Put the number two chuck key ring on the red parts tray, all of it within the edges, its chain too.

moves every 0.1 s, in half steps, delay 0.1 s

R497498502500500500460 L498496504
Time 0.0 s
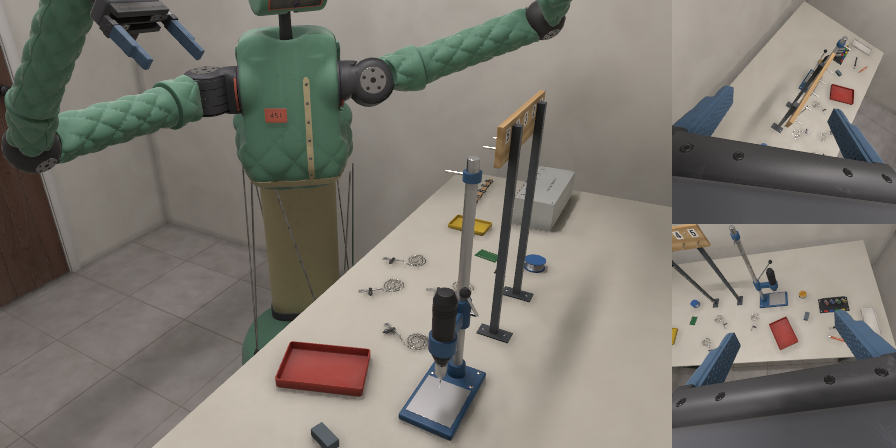C527 R435539472568564464459494409110e324594539 L616521542491567426401501513110e645555685

R504498507500500500460
R517502513500500500460
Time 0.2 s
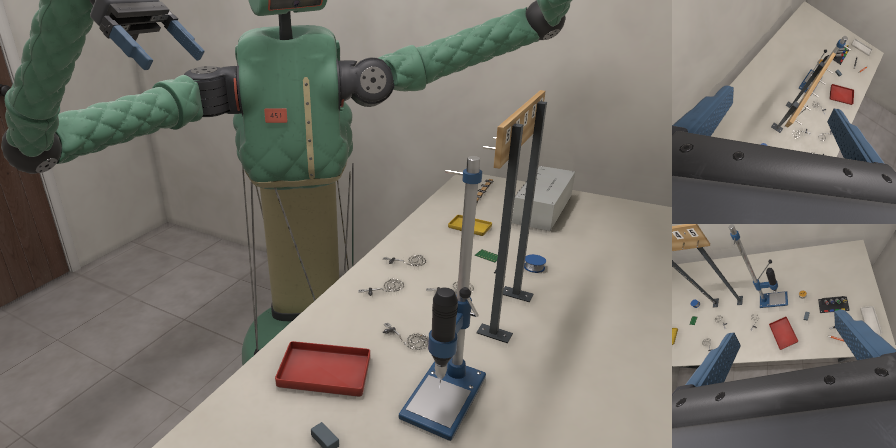C527 R435539472568564465458494409110e324594539 L616521542491567427401500513110e645555685

R536508523501502502460
R557514534501502502461
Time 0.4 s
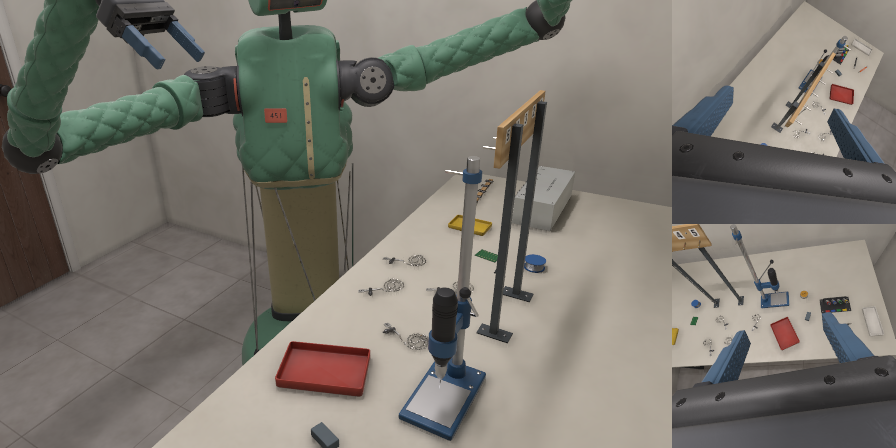C527 R438540474568564464458494409073e325594539 L616521542491567427401500513110e645555685

R576516543501502502500
R586520547504502502500
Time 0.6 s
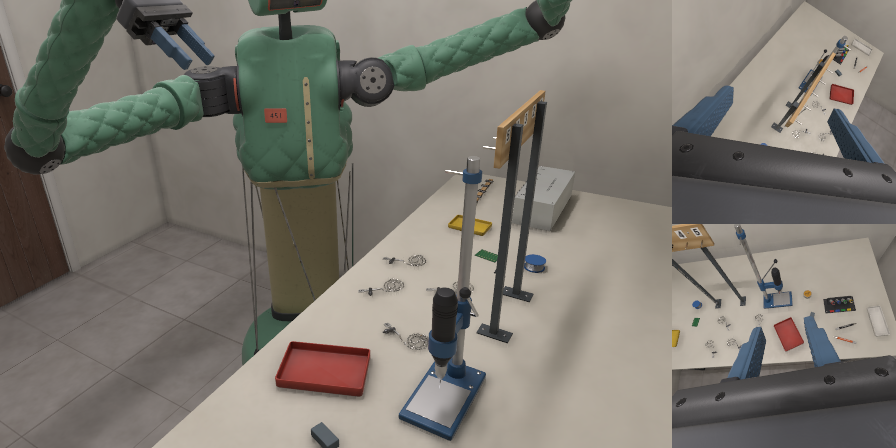C527 R445542477567565464458494410045e327594538 L616521542491567427401500513110e645555685

R588520548
R589524550503502501500
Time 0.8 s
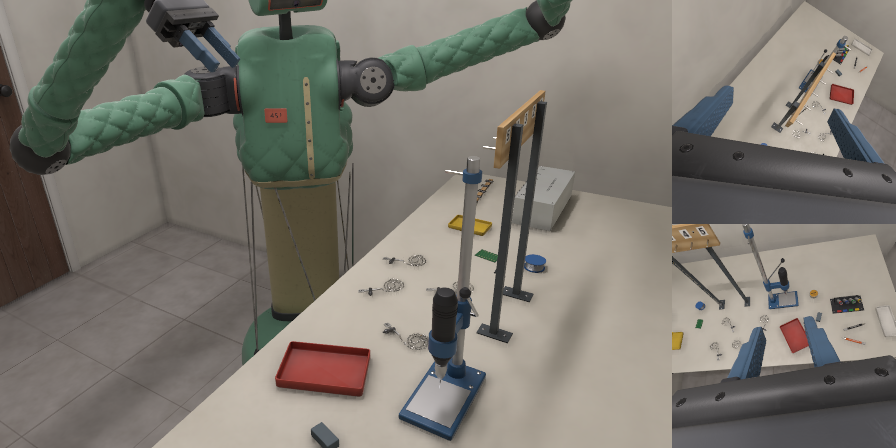C527 R455544482566566465457495410045e331593535 L616521542491567427401500513110e645555685

R589522550504502502500
R589522550 L495496503
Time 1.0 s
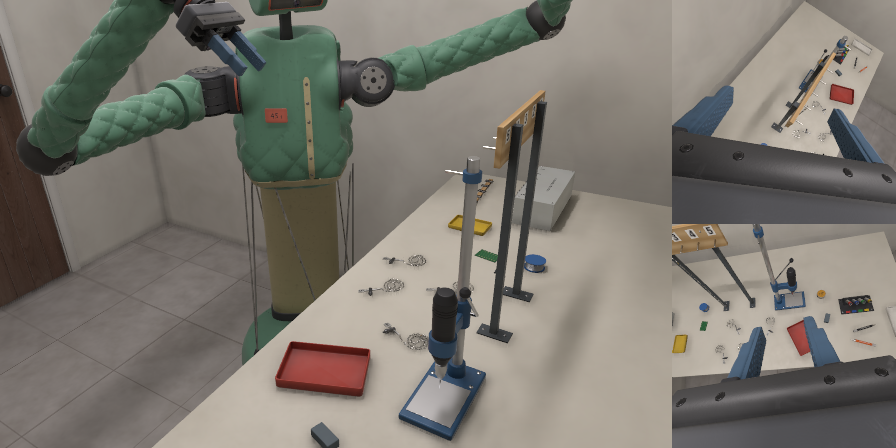C527 R465547487565567465456495410045e336593533 L616521542491567427401500513110e645555685

R591522549501502502500
R591524549502502503500
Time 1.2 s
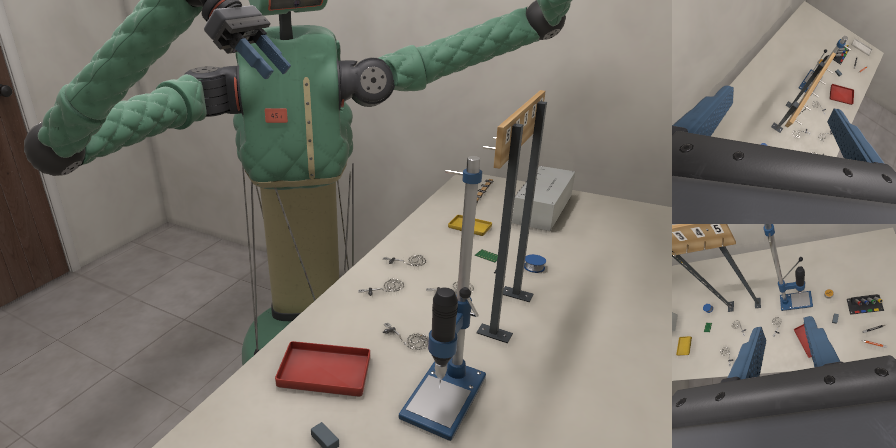C527 R475550492564568465456496411045e342592530 L616521542491567427401500513110e645555685

R588520548504502502500
R590522547
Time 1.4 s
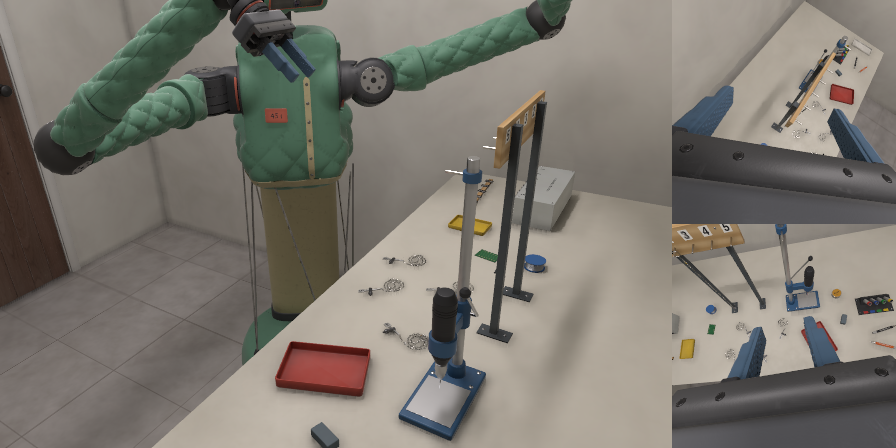C527 R486553497563569465455496411045e349591527 L616521542491567427401500513110e645554685

R592524546503502501500
R592522546502502503500
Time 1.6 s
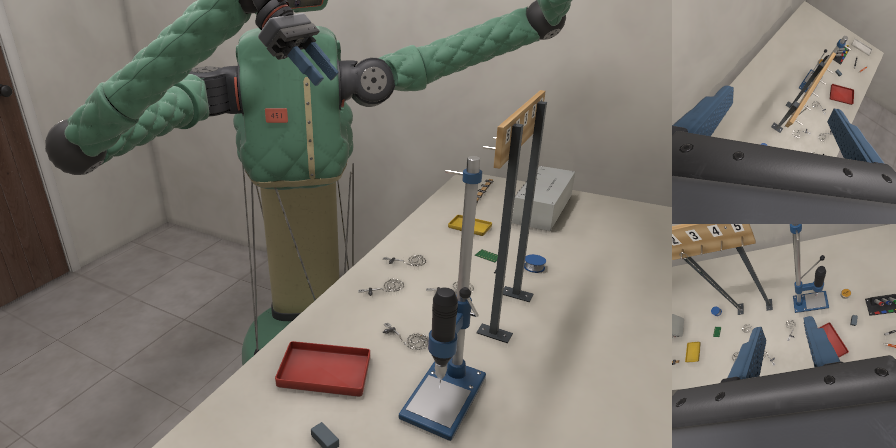C527 R496556502563570465454497411045e357590525 L616521542491567427401500513110e645554685

R589522545502502503500
R591522544
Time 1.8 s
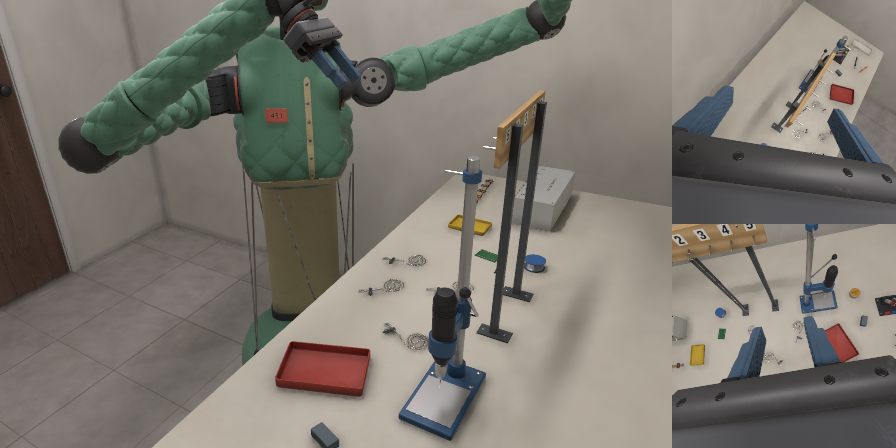C527 R506558507561571465453497412045e365589522 L616521542491567427401500513110e645554685

R590524542503502501500
R593526543504502502500
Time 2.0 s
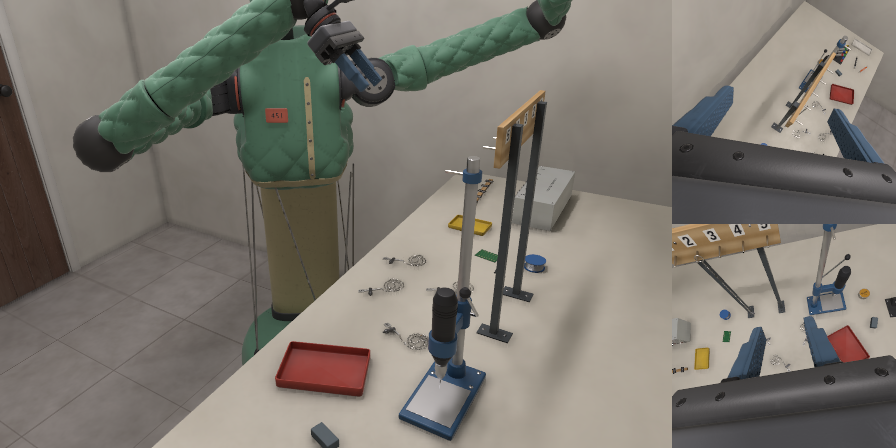C527 R516561511560572466453497412045e374587521 L616521542491567427401500513110e645554685

R591524541504502502500
R593524540502502503500
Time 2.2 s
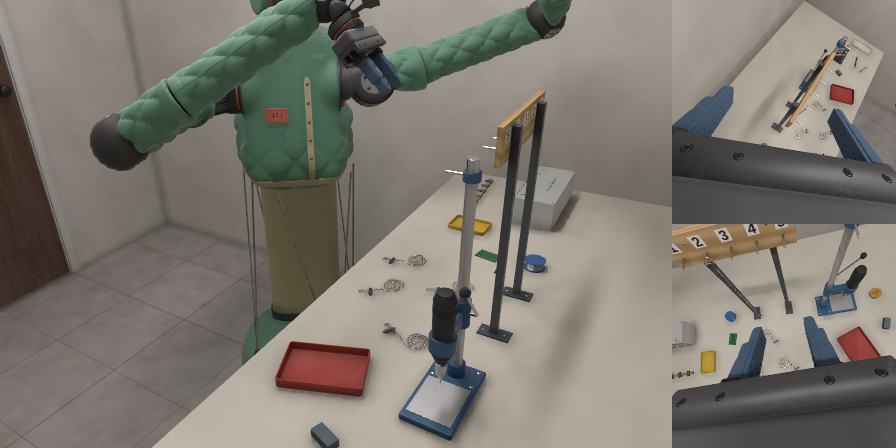C527 R527565515559573466452498412045e383586520 L616521542491567427401500513110e645554685

R595526539501502502500
R592526539503502501500
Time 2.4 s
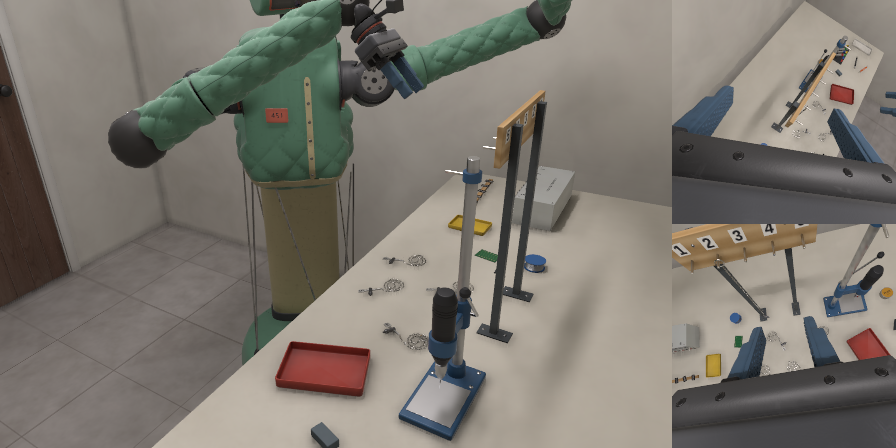C527 R537568520558574466451498413045e393585519 L616521542491567427401500513110e645554685

R593528536503502501500e598508505
R593528531501502502500e603508509
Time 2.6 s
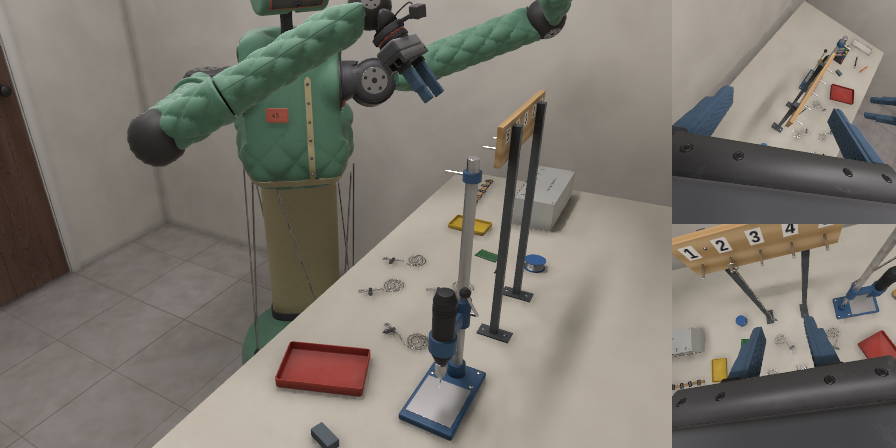C527 R548571523557575467451499413045e403584519 L616521542491567427401500513110e645554685

R592530527501502502500
R589528522503502501500
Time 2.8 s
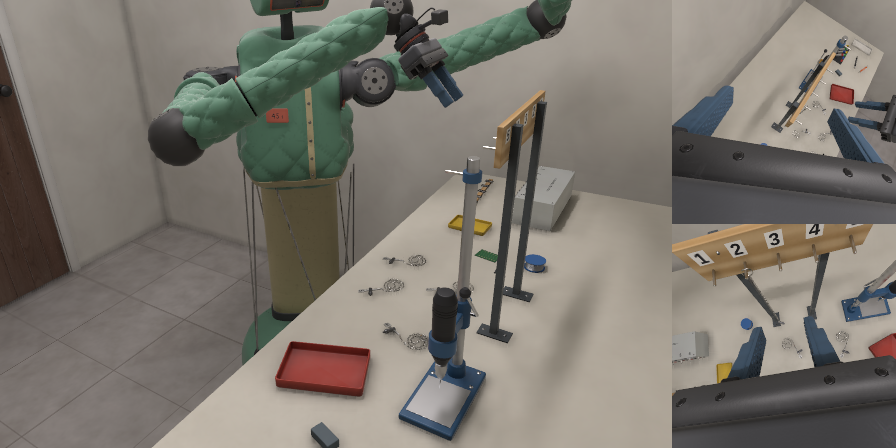C527 R558574526556576467450499413045e413585520 L616521542491567427401500513110e644554685

R580528514503502501500
R565524504501502502500
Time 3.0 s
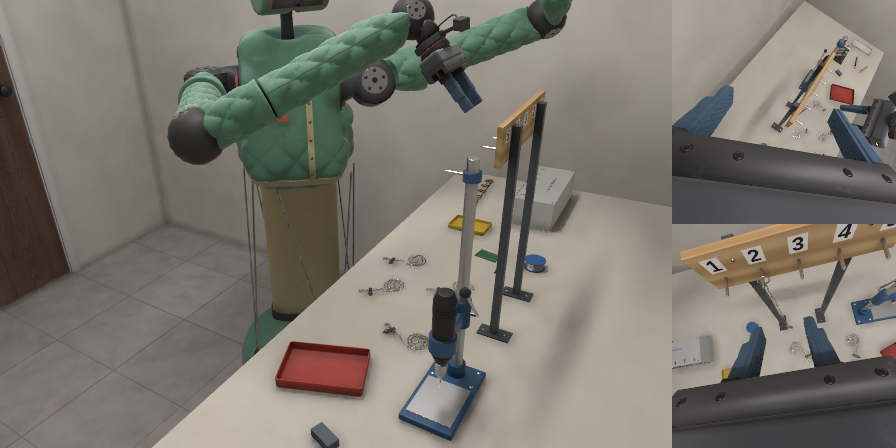C527 R568578528555577467449500414045e422585522 L616521542491567427401500513110e644553685

R546518499
R527512495500500500500
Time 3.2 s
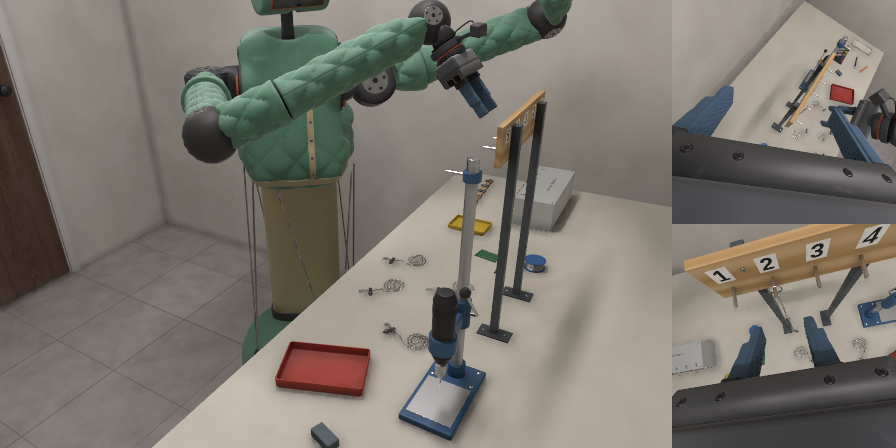C527 R575581528554577467449500414045e429585523 L616521542491567427401500513110e644553685

R511504496
R503498501
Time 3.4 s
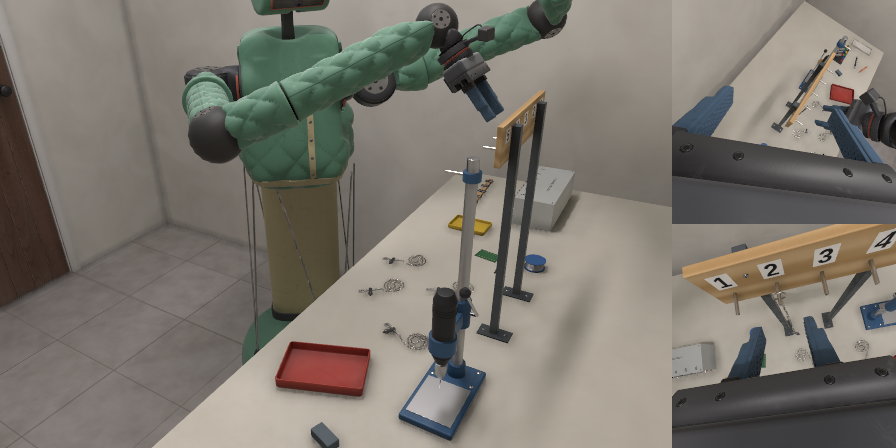C527 R578582527554578468449500414045e432585524 L616521542491567427401500513110e644553685

R498496501
hold
hold
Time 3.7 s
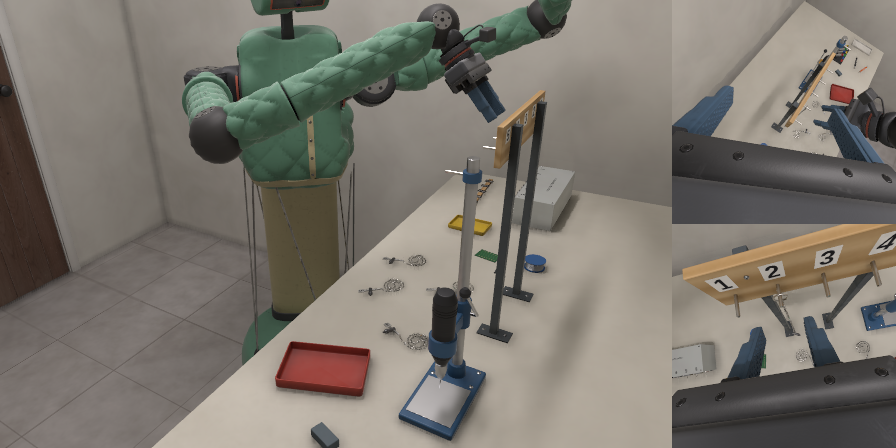C527 R578582527554577468449500414045e432585524 L616521542491567427401500513110e644553685

hold
hold
R493494504
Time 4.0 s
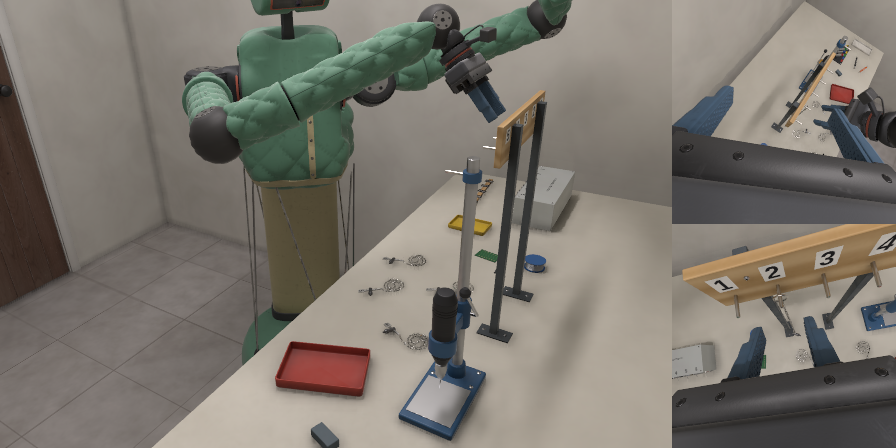C527 R578582527554577468449500414045e432585524 L616521542491567427401500513110e644553685

R493492504
hold
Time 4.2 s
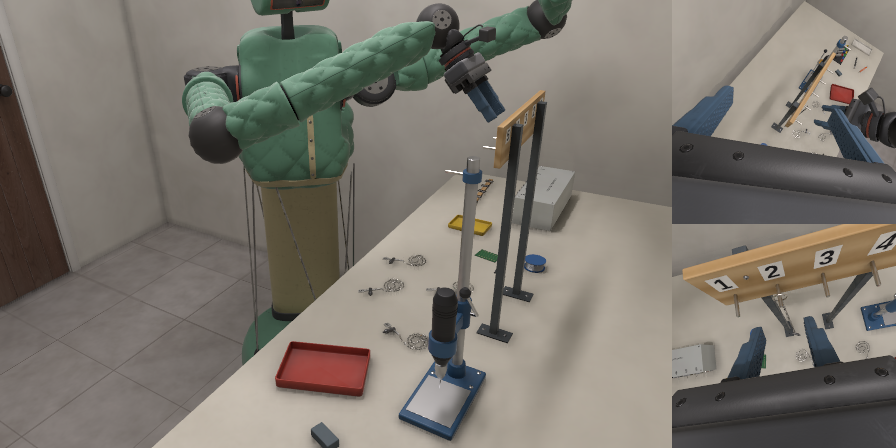C527 R578582527554577467449500414045e432585524 L616521542491567427401500513110e644553685

hold
hold
R506502499
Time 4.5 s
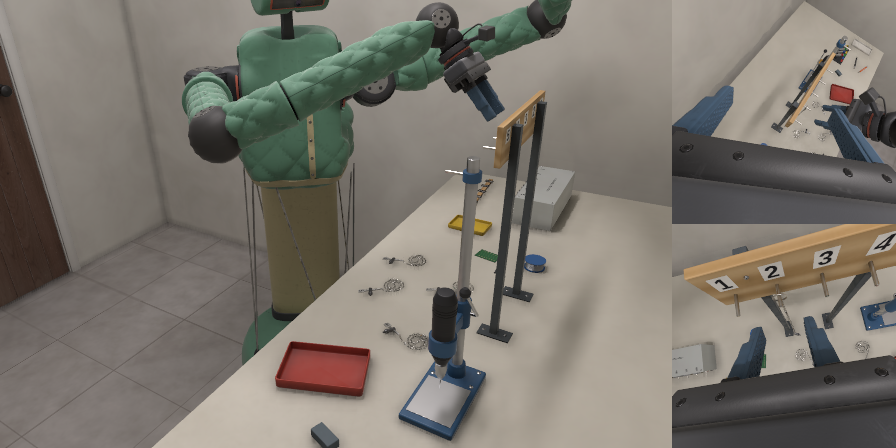C527 R578582527554577468449500414045e432585524 L616521542491567427401500513110e644553685

R514506492
R524512486
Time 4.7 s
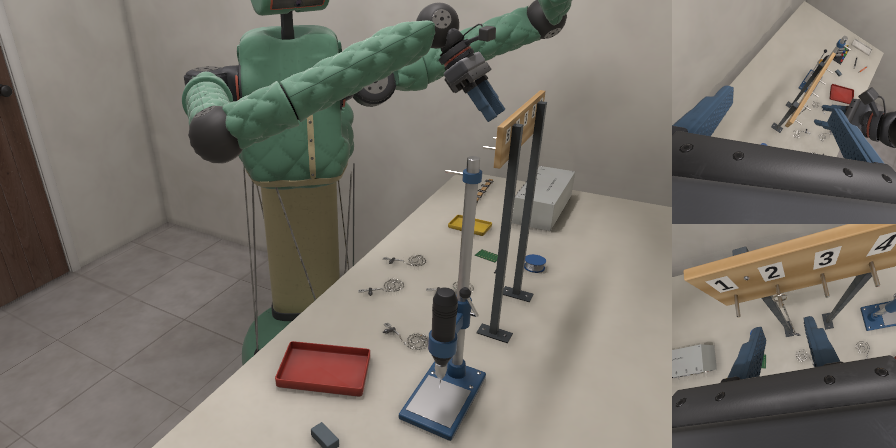C527 R578582527554577468449500414045e433585524 L616521542491567427401500513110e644553685

R529514483
R529514483
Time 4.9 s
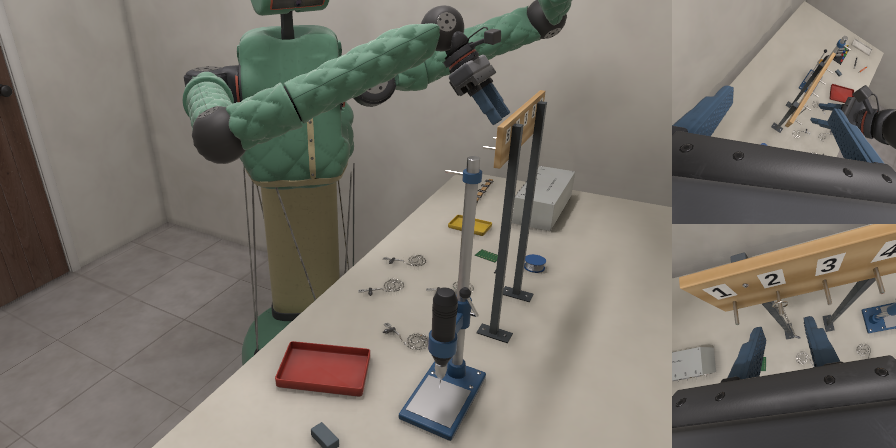C527 R581584525554577468449500414045e434586525 L616521542491567427401500513110e644553685

R524512486
R516508491
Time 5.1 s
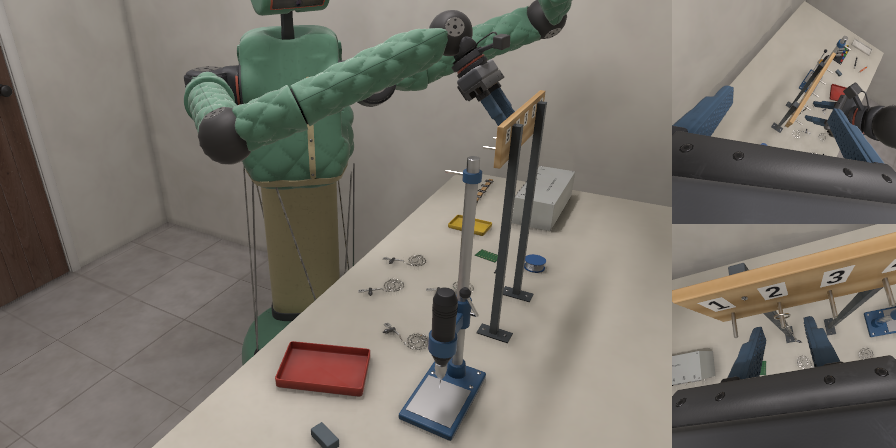C527 R585586523554578468449500414045e437586526 L616521542491567427401500513110e644553685

R509502495
R502498499
